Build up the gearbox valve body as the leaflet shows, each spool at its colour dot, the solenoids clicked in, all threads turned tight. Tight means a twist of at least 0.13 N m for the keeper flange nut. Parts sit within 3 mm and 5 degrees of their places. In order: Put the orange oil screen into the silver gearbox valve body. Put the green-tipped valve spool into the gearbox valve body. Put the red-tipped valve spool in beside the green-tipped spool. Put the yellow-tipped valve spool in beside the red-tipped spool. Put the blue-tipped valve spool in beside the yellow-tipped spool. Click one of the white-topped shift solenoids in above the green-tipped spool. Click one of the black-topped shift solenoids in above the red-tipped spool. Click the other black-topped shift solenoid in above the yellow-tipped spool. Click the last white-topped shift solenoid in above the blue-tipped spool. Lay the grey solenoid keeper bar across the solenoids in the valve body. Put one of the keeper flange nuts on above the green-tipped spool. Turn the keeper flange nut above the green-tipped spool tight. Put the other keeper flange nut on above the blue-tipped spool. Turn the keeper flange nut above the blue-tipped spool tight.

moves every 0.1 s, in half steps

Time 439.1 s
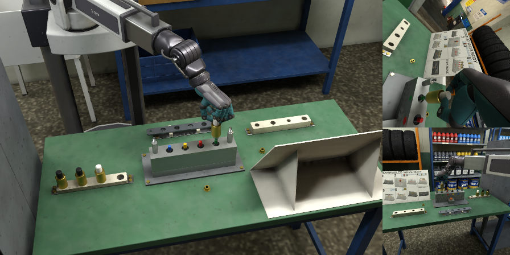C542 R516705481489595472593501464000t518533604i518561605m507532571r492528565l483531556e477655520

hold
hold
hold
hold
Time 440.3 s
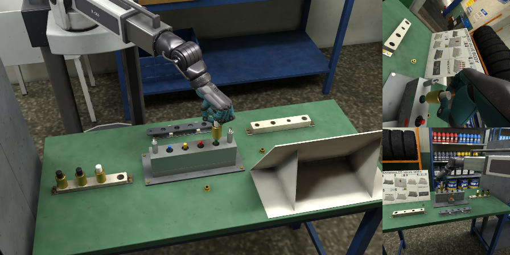C542 R516706481488595472594502465000t518533604i518561605m507532571r492528565l483531556e478656520

R497506496
R499510497
R498516499
R498522499
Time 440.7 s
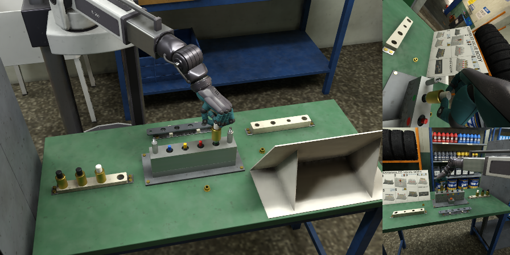C542 R516709481486595473593504465000t518533604i518561605m507532571r492528565l483531556e478657519

R498520499
R498516499
R498510499
R498506499
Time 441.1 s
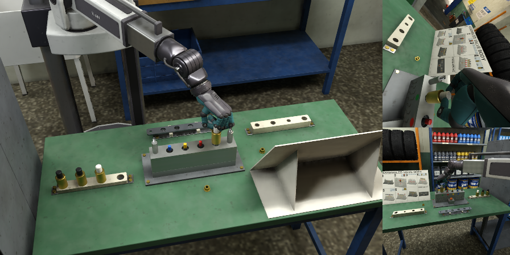C542 R516713481486595473593503465000t518533604i518561605m507532571r492528565l483531556e478661519

R498504499
R499504497
hold
hold
hold
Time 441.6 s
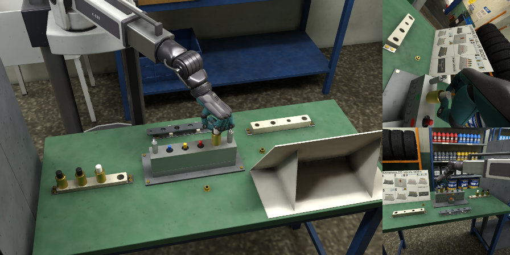C542 R516714481486595473593503465000t518533604i518561605m507532571r492528565l483531556e479662519

hold
R498498499
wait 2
R498500499
R498506499
R498510499
R498510499
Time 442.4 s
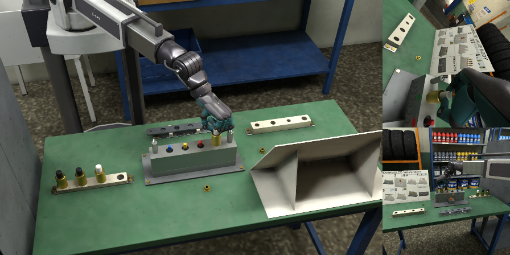C542 R516715481486595473593503465000t518533604i518561605m507532571r492528565l483531556e478663519

R498510499
R499514497
R499518497
R497518496
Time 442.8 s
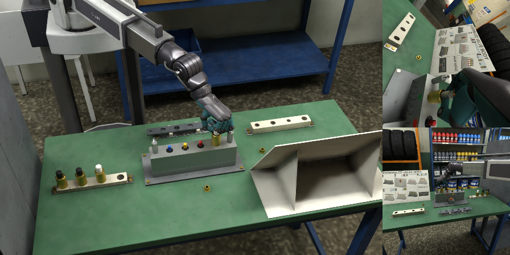C542 R516716481487595473593503465000t517533604i519561604m507532571r492528565l483531556e479664519

R497516496
R497520496
R496522498
R499500497
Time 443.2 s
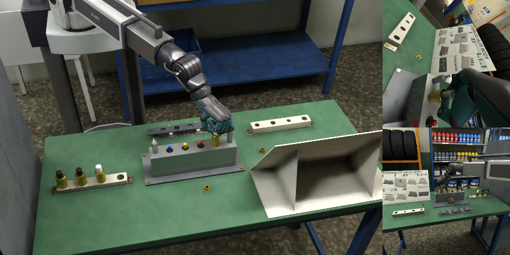C542 R516717481487595473593503465000t517533603i519561603m507532571r492528565l483531556e478665519

hold
hold
R498502499
hold
hold
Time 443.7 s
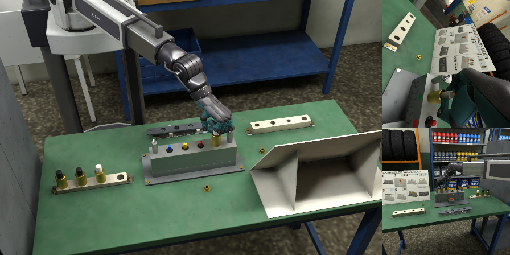C542 R516717481487595473593503465000t518533604i519561604m507532571r492528565l483531556e479664519

R498496499
R498492499
R498492499
hold
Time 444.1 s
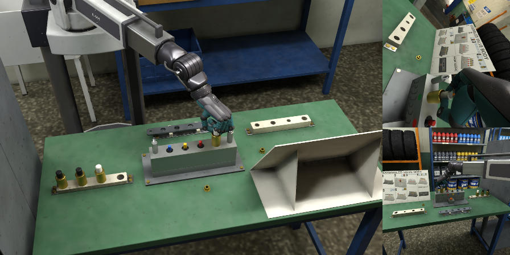C542 R516716481486595473594504465000t518533605i518561605m507532571r492528565l483531556e478663519

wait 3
Rt500502498i501496498
Rt499500500i500501500r500500499
Rt500499500r500500499
R498496499r499500500
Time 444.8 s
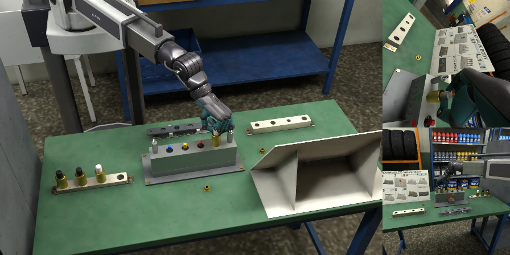C542 R516715481486595473593503465000t518532605i518563605m507532571r492528565l483531556e478663519

Rt500499500i500501500r499500500
Rt500498500r500500499
Rt500494500i499505500m500500501r501500500l500500501
Rt500494499i499506500m500501508r500500504l500500502
R496498498t500499499i500502500m499502511r499502509l500500509
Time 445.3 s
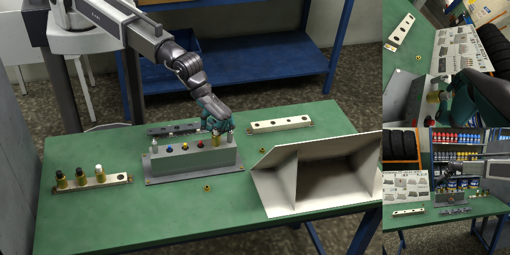C542 R516715481486595473593503465008t518527605i518567605m507532573r492528566l483531557e479663519

R496494498t499499499i500502500m499502511l500500506
R498488499t498496500i499505500m499503508r500501504l499501509
R498476499t499494500i499507500m500501503r500501503
R489466494i499505500m500501503r500501503l500501506
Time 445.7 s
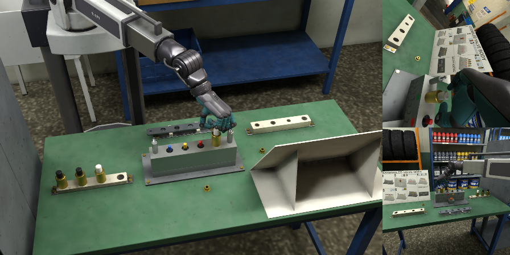C542 R516712481486595473594503465015t517523604i517572605m506535584r492530574l482531567e478660519

R466464483m500501502r500501503
R437470470r500501502
R408486455m500501501
R392504449500502500500l500501501
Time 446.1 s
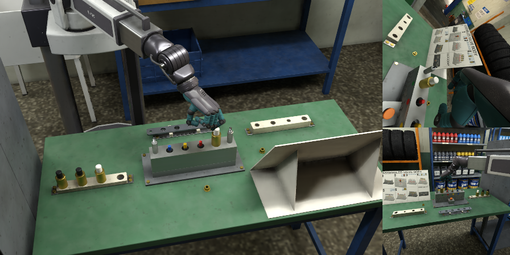C542 R503706476487595473594503465018t517522605i517575605m506536586r492531578l482532570e467656515

R384514445
R384516449498502499500
R383516453
R380516458
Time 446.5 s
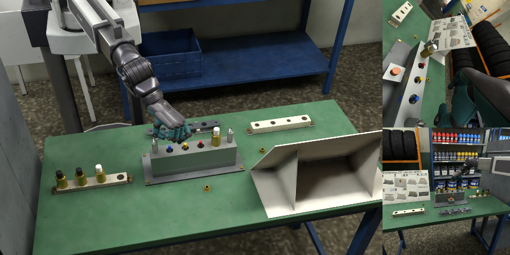C542 R478710465488595473593501464018t517522605i517575605m506536586r492532578l482532570e446659507

R380518467500502500500
R375518476
R375516485499502502500
R374516491499504502500
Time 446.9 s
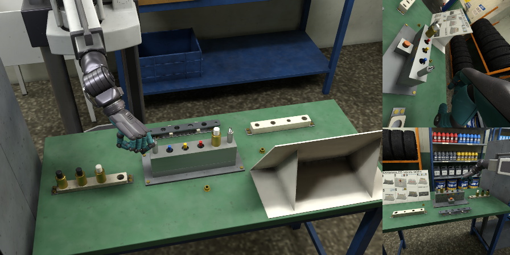C542 R452713459489595472593501463018t517522605i517575605m506536586r492532578l482532570e424662504

R374516496
R375520498
R377524499502502501500
R386532499
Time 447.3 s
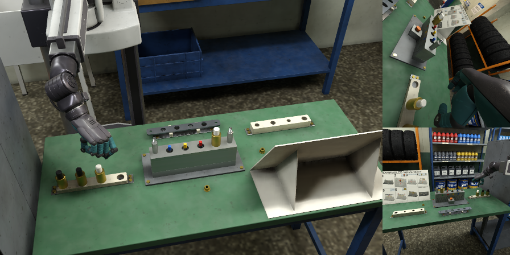C542 R425717459489595472592500462018t517522605i517575605m506536586r492532578l482532570e402665505

R403548500
R431556498
R462550499
R485534499
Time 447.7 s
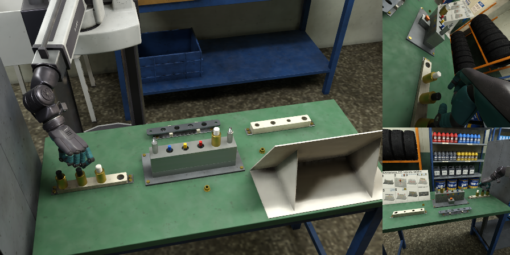C542 R409728459489596473592500462018t517522605i517575605m506536586r492532578l482532570e389674505

R496516498
R501504498500502500500
hold
hold
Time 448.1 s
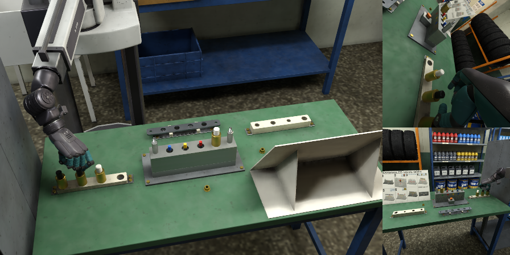C542 R409730459488595473592500461018t517522605i517575605m506536586r492532578l482532570e389675505

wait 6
R501502498
hold
hold
R503506499t500501500i500499500
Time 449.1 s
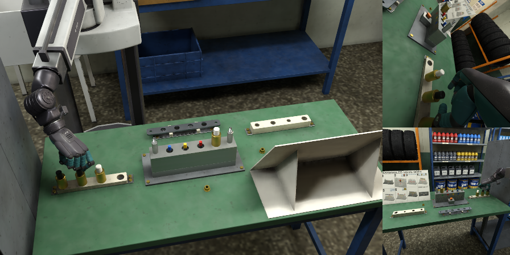C542 R409730459488595473592500461018t517522605i517575605m506536586r492532578l482532570e389675505

R505512498t500504499i501495500
R505518498t500505499
R503522499i500495500
R501518498t500503500i500495500
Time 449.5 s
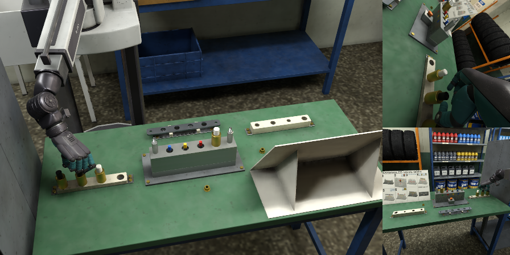C542 R410734459488595473592500461012t517526604i517570605m506536586r492532578l482532570e390678504

R501512498i500495499
Rt501502500i501495499
Rt501503500i501495499
Rt500503500i501495499
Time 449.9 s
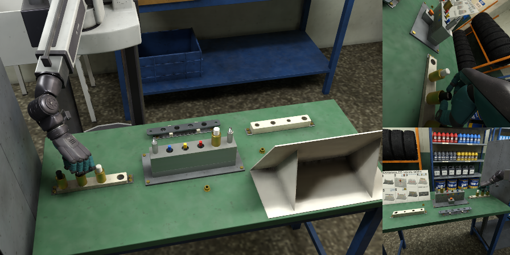C542 R410735459488595473592500461006t518529604i518564605m506536586r492532578l482532570e390680504

Rt500503500i501496499
Rt499503500i500496499
Rt500501500i499500500
Rt500501499i500498499m500500499r500499499l501500500
Rt501503498i501495498m500498496r500499496l501499496
Rt500504498l502499496
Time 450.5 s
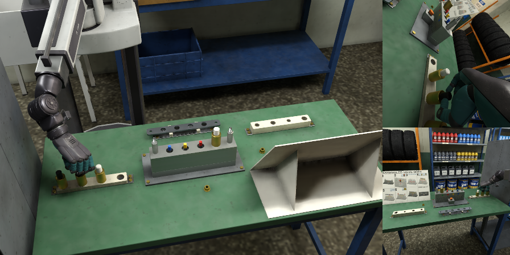C542 R410735459488595473592500461001t518532604i519561604m506535584r492531576l482532568e390680504

Rt500505498i501494497m500498496r500499496l502499496
Rm500498496r500499496l502499496
Rm500499496r500499496l501499496
Rm500499496r500499496l501499496
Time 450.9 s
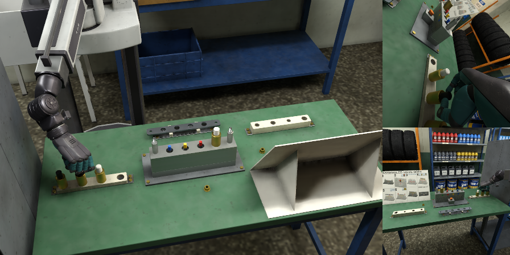C542 R410735459488595473592500461000t518533604i518561604m507533579r492530572l484530562e390680504

Rm500499496r500499496l500499496
Rm500499496r500499496
R499488497m500499496r500499496l500500498
R501472498m500499496r500499496
R503450499
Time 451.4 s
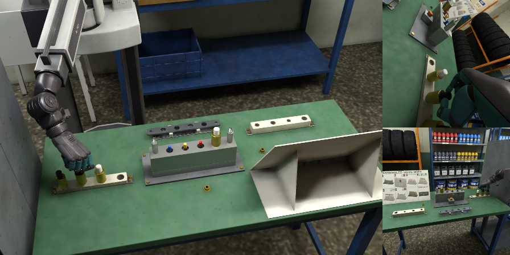C542 R410732459488595473592500461000t518533604i518561604m507532574r492528568l483530559e390677504

R507430499m500500497r500500496l500501499
R526412498500504500500
R548406498500506500500
R576420497500508500500m500501498r500501497l501501500
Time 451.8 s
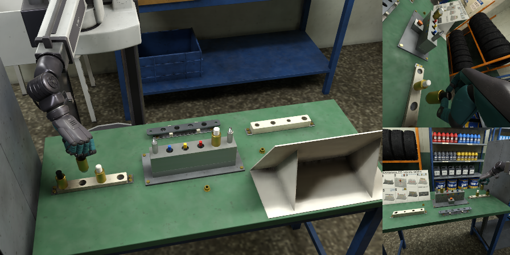C542 R416714459487595473591500459000t518533604i518561604m507532571r492528565l483531557e396663506

R599442495499510497500
R615464494499514497500
R619480496501514498500
R621488502498514499500
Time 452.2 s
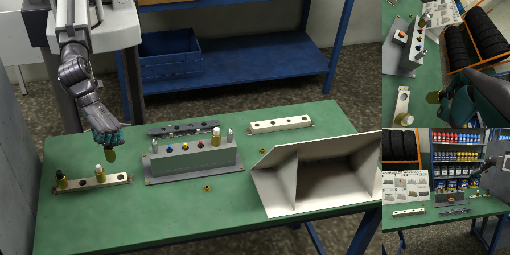C542 R440706459485596475587501450000t518533604i518561604m507533570r492529564l483531556e416655506

R620490508498516499500
R620488517499516497500
R618488525499516497500
R615488535499516497500
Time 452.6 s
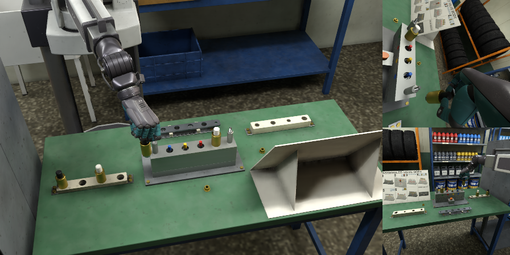C542 R466703462481595476580501439000t518533604i518561604m507533570r492529564l483531556e440654511

R613488543501516498500
R609490550501514498500
R604494551499512497500
R596502550499510497500
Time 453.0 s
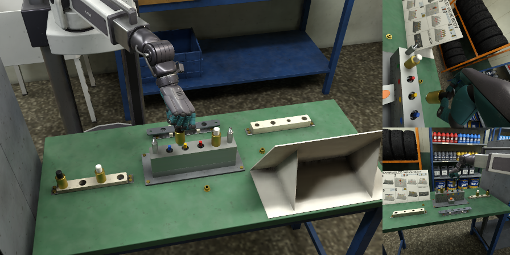C542 R490701473479595478572500431000t518533604i518561604m507533570r492529564l483531556e463652520

R578512540501508498500
R552520527501506498500
R527522514
R507514504
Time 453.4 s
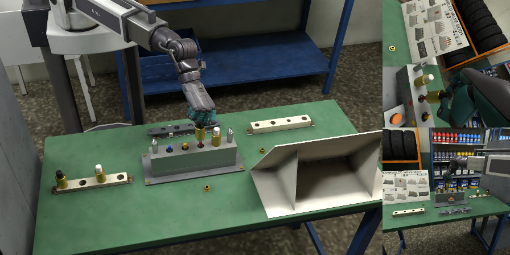C542 R503705480478595479569500427000t518533604i518561604m507533570r492529564l483531556e474655526

R501504498
hold
hold
hold
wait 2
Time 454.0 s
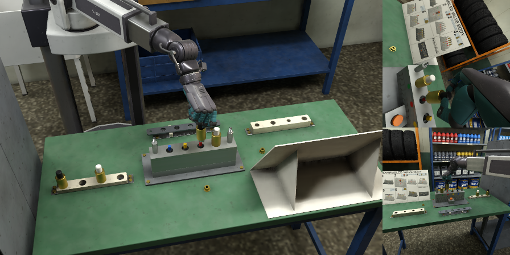C542 R503706480478595479569500427000t518533604i518561604m507533570r492529564l483531556e475656526

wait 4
R496498498
hold
hold
hold
R499500497503502506500
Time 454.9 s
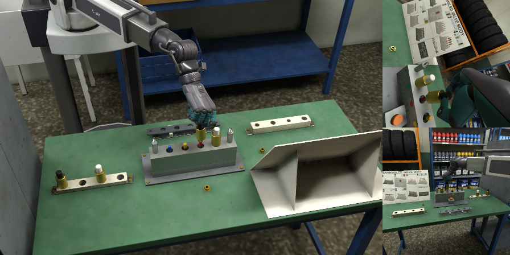C542 R503706480478595479569500427000t518533604i518561604m507533570r492529564l483531556e474656526

R499502497504502509500
R499506497503500506500
R498510499
R498518499
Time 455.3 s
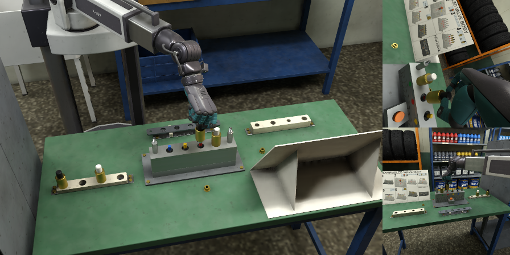C542 R503707479474595481568504427000t518533604i518561604m507533570r492529564l483531556e477656524

R498522499
R499522497
R499516497
R498510499t498503497i501493497
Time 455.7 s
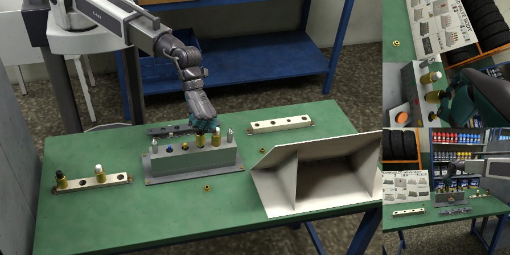C542 R503712479474595481568504427000t518533604i518561604m507533570r492529564l483531556e477660524

R498506499
R498504499
R498504499
hold
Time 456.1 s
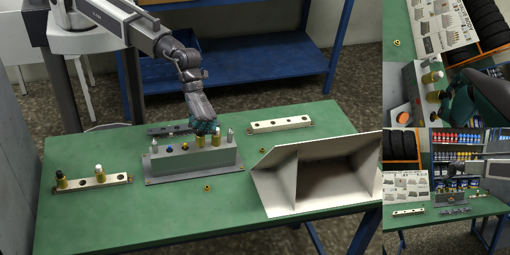C542 R503713480474595481568504427000t517533604i518561605m507533570r492529564l483531556e477661525

hold
hold
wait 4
R497496496
R497494496
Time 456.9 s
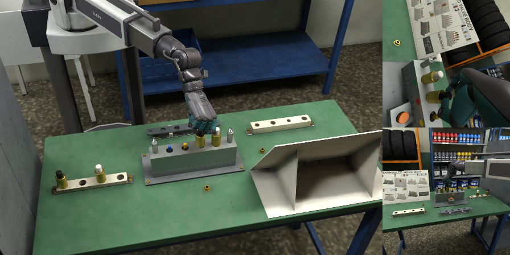C542 R503713479474595481568504427000t517533604i518561605m507533570r492529564l483531556e477661524

hold
R498496499
hold
hold
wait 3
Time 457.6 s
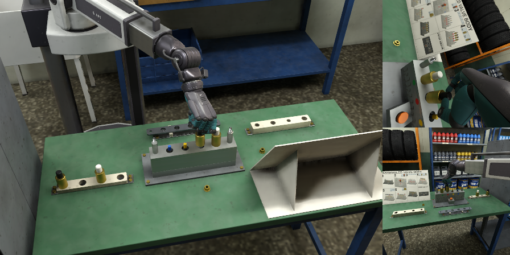C542 R503713479474595481568504427000t517533604i518561605m507533570r492529564l483531556e477661524

R500498500499500502500
R502498501496500503500
R503500499496500503500
hold
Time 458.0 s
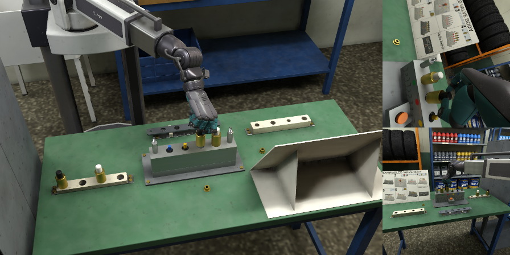C542 R503713480472594479568504427000t517533604i518561605m507533570r492529564l483531556e478661525

R498500499
R498502499
R498504499
hold
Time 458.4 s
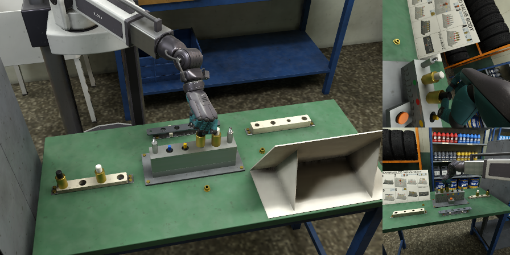C542 R503714480472594479568504427000t517533604i518561605m507533570r492529564l483531556e478662525

hold
R499500497
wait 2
R498498499
hold
Rt500503497
hold
